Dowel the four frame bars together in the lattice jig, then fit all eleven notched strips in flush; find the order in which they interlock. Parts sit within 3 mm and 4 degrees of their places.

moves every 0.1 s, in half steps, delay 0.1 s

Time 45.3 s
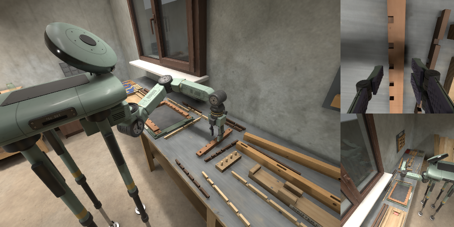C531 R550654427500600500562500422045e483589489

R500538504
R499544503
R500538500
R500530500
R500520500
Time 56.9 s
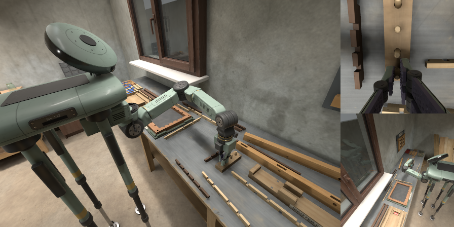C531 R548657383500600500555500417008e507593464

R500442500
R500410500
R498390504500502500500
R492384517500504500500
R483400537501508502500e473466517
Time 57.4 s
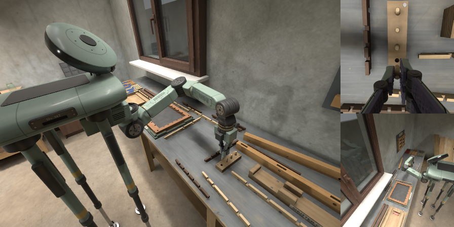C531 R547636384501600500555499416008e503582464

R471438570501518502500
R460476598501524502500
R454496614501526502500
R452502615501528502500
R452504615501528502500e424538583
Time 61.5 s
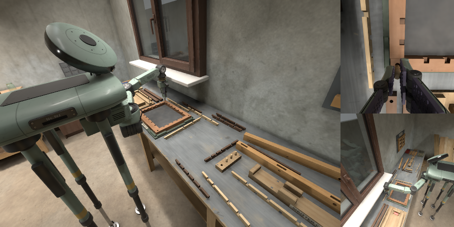C531 R469647572500600500417500445008e409600505

R500512500
R500510500
R500510500
R500510500
hold
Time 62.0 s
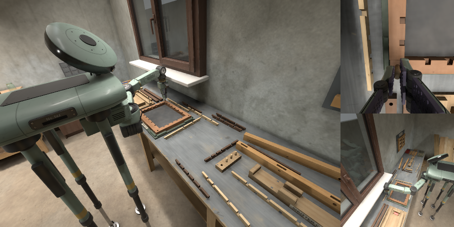C531 R469649572500600500417500445008e409601505

hold
R501502502500500500510
R500498500500500500507
R500486500
R500476500500500500486
R500482500
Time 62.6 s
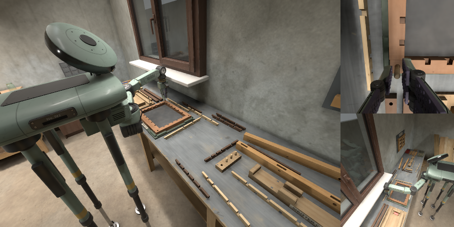C531 R469648572500600500417500445014e409600505

R500494500
hold
R500500500
R500508500
R500518500
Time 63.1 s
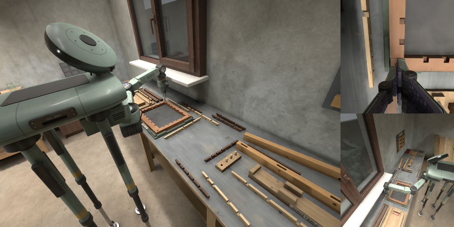C531 R469646572500600500417500445000e410600505

R500524500
R500528500
R500536500
R500542500
R500548500
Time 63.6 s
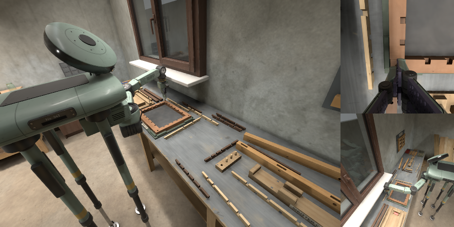C531 R469649572500600502417501445000e409601505

R500550500
R500550500
R498556501
R498560501
R501554502
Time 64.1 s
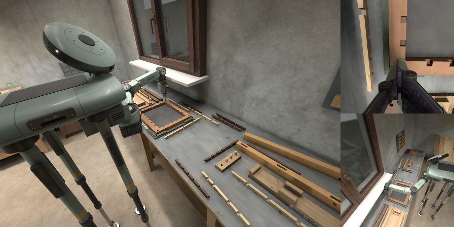C531 R469653572500600502417501445000e408603506

hold
R500540500
hold
hold
R500512500
R500480500496500500516
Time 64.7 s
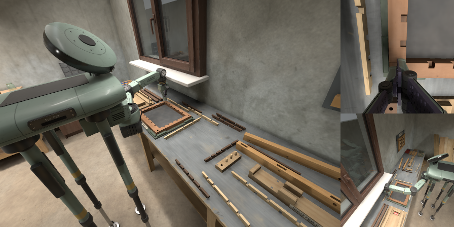C531 R469654572500600501417501445000e408603506

R500430500
R501382497
R501372494
R509382487
R531414455
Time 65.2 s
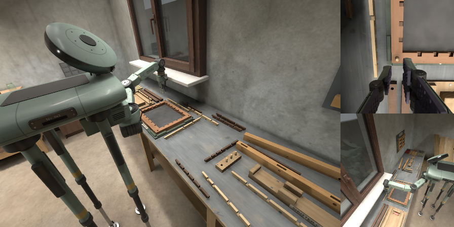C531 R470627571500600500417500445022e414590504

R551452419
R560482401
R563496394
R564502391
R566502390
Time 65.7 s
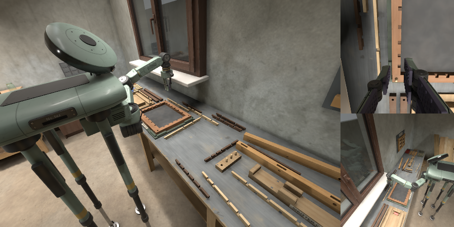C531 R485620545500600501417500445022e410585501

R567502392
R567502392
R565502393
R569502388
R567502392
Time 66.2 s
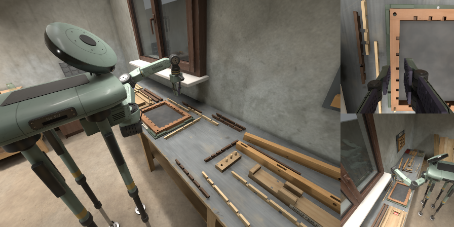C531 R503620516500600501417500445022e417581501

R565502393
R566502390
R565502393
R566502390
R567502392e582504498
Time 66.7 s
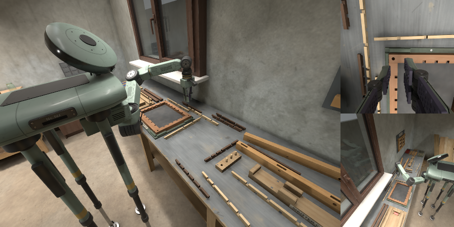C531 R521621487500600501417500445022e433576500

R567500392e589508496
R566500395
R565500393e590496479
R565500393e599514478
R564502396e599510469
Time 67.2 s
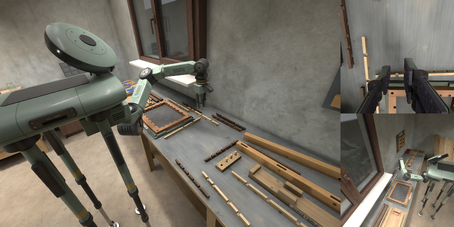C531 R539621457499600501417500445022e460577496

R566500395
R564500391
R566500390
R567500392
R564506399
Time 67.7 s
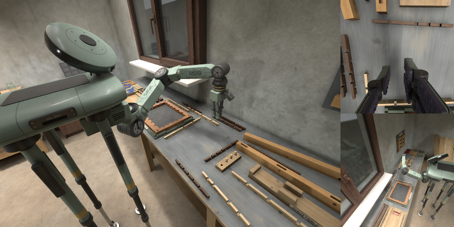C531 R557621429499600500417500445022e485576480

R555534411
R541570434
R524598466
R506608491
R499594503
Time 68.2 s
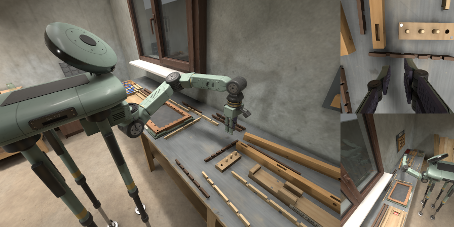C531 R566640413499600501417500445022e498584472

R499562503
R501530502
R498510501
hold
hold
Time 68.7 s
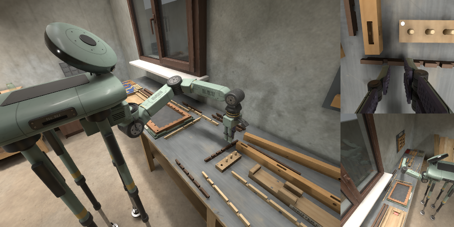C531 R565648414500600500417500445022e498587474

R501500502 B499499500
B493494500
B481486500
B468477500
B459471500
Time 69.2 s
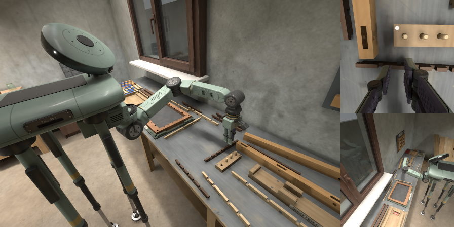C531 R562648406500600500417500445022e495588465

B458470501
B462473501
B472480500
B484489500
hold
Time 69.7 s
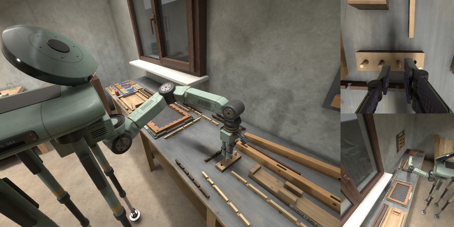C531 R554648385500600501417500445022e487587445

hold
hold
hold
hold
hold
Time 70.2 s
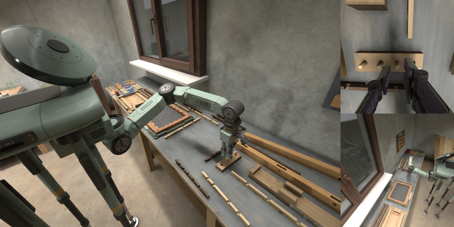C531 R554648386500600500417500445022e487587446

R500516500
R500530500
R500536500
R500532500
R500524500
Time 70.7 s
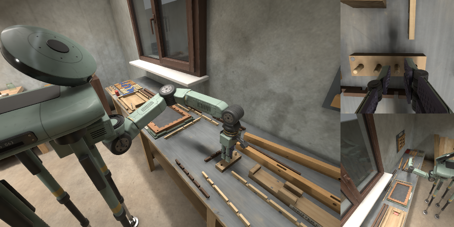C531 R554655386500600500417500445022e487591446

R500518500
hold
hold
R500500500500500500478
R500500500
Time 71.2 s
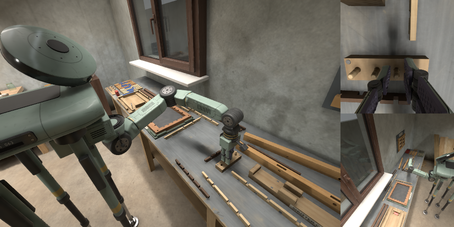C531 R554657386500600500417500445021e488592447

hold
hold
hold
hold
hold
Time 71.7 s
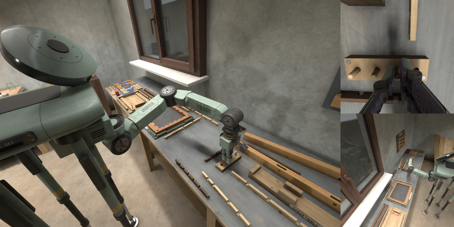C531 R554657386500600500417500445008e488592447

hold
hold
hold
R500472500
R500440500
R497410507
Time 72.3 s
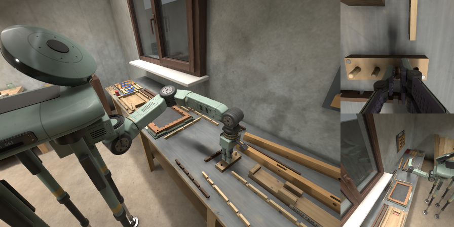C531 R554653386500600500417500445008e487589446

R492398521
R481422559
R470462595
R464490615
R461498622
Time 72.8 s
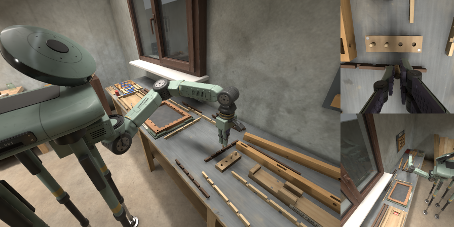C531 R550635401500600500417500445008e474582455

R460500617
R460500617
R461500619
R463500618
R461500619
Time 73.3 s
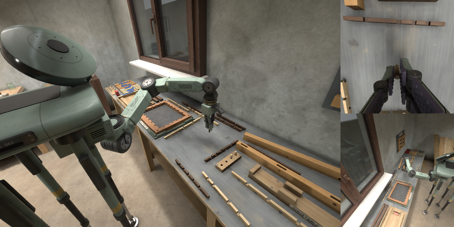C531 R539635433500600500417500445008e454584469

R460500620
R461500619
R461500619
R460500617
R462500616
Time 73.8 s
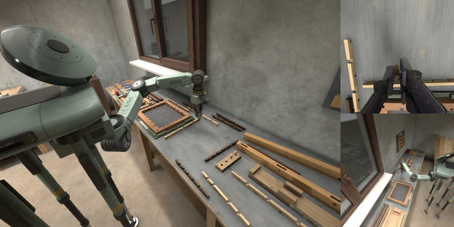C531 R528635465500600500417500445008e438588475

R462500616
R462504613
R466526604
R473548585
R485556547
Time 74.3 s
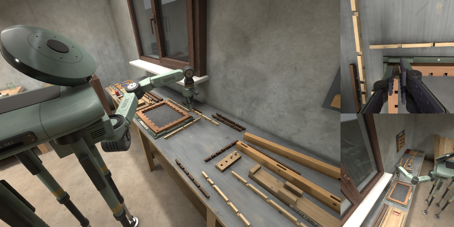C531 R518638495500600500417500445008e430593478

R497548514
R500530500
hold
hold
hold
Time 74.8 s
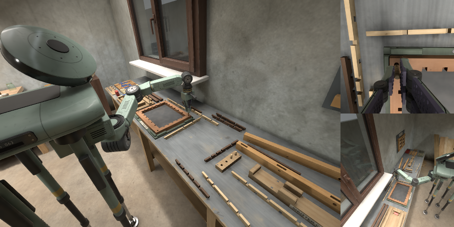C531 R517647499500600500417500445008e429596479

hold
R503504501
R504508502
R503512501500502500500
R500512500
R500510500500500500500
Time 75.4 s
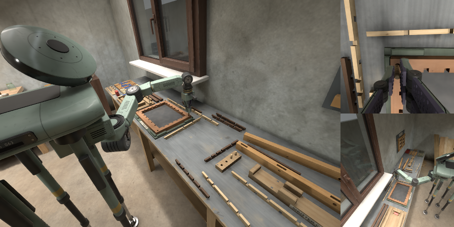C531 R517649499500600500416500445008e430597479

R500508500
R500506500
hold
hold
R500502500500500500510
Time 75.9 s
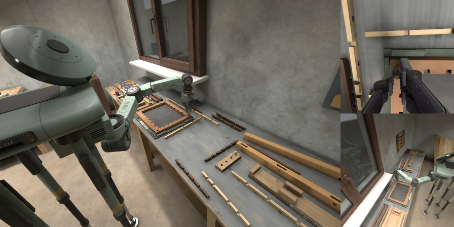C531 R517650499500600500416500445008e430598479

R500498500500500500507
R500486500
R500474500500500500484
R500480500
hold
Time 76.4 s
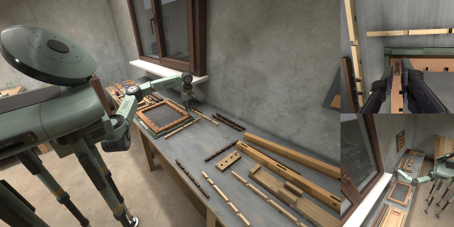C531 R517646499500600501417500445005e430596479

hold
R502502499
R502510499
R500518500
R500522500
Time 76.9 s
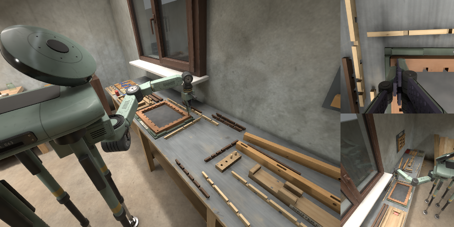C531 R517648499500600500416500445000e430597479

R500526500
R498532501
R498536501
R498538501
R498536501
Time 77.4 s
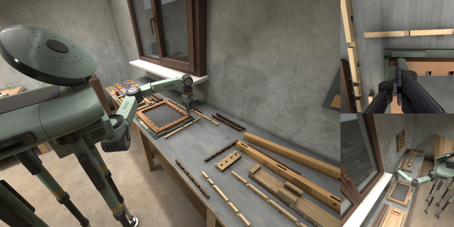C531 R517652499500600501416501445000e430599479

R498534501
R498532501
R498534501
R498536501
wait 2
R498510501
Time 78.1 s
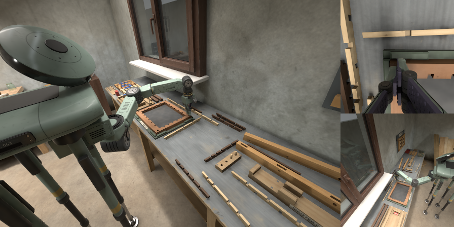C531 R517654499501600502416501445000e429600480

R501482494497500502516
R512450471
R524430440
R535452412
R544486397
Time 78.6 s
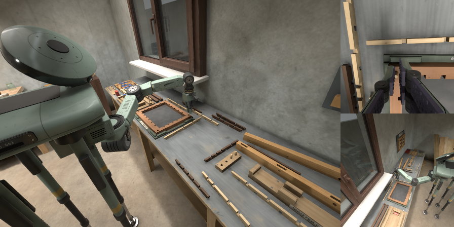C531 R521643490500600501416500445015e433594478

R547500388
R548500385
R546500386
R547500388
R546500389
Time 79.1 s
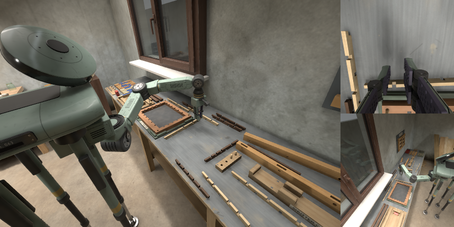C531 R534643460499600501416500445022e447591474

R546500386
R546502386
R548502385
R547500388
R546500386
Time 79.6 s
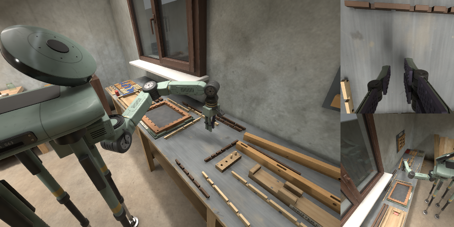C531 R546643429499600501416500445022e467589464

R546500389
R546500389
R546504389
R542512398499500498500
R529522430
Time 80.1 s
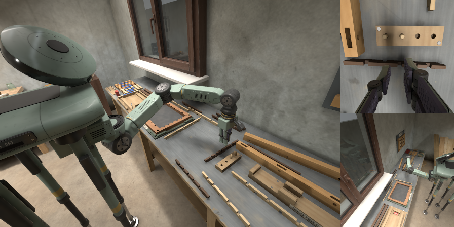C531 R559644399499600501416500445022e486589447

R517530459
R508520486
hold
hold
hold
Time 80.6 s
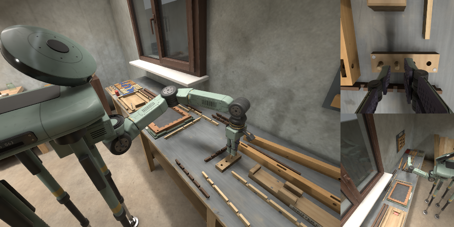C531 R562648391500600500416500445022e489591444

hold
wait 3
R501502502
hold
R500500500
hold
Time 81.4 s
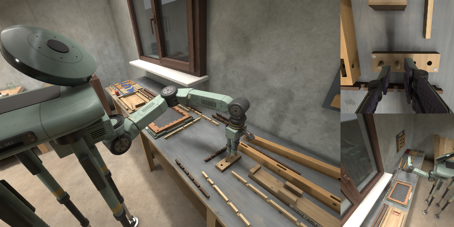C531 R562648391500600500416500445022e489591444

R500508500
R500524500
R500534500
R500532500
R500526500
R500520500
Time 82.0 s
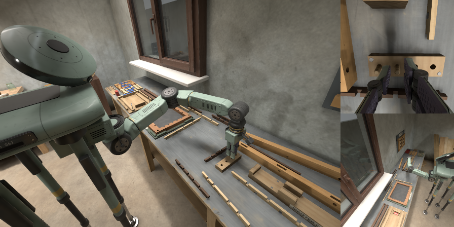C531 R562655391500600500416500445022e490594445

R500514500
hold
hold
R500500500500500500478
hold
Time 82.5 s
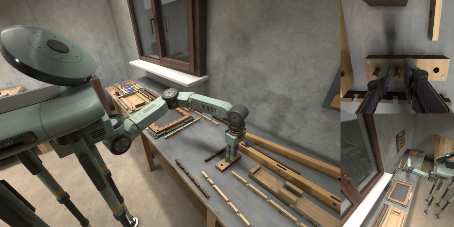C531 R562657391500600500416500445022e490595445

hold
hold
hold
hold
hold
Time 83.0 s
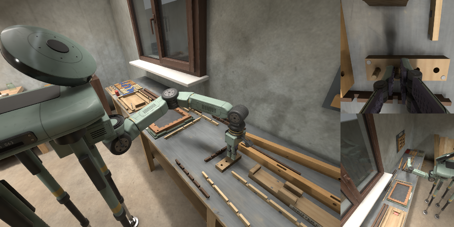C531 R562657391500600500416500445008e490595445

hold
hold
hold
R500472500
R498442501
